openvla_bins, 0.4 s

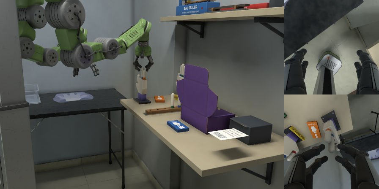R 6 -158 1580, 0 79 61, -100 -3 4, 31, tips 18 -24 145, 18 23 146, -18 17 146, -18 -18 146. L -359 -133 1713, 8 95 29, 96 0 -28, 126, tips 18 74 147, 18 -74 147, -18 -74 147, -18 74 147. Base. Camera 430, 1 -97 -24

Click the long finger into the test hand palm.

138 106 108 129 160 135 63 128 130 128 128 127 128 128 128 128 128 128 128 128 128 128 128 128 128 255 128 128 128 128 128 128 128 128 128 128 128 128 128 128 128
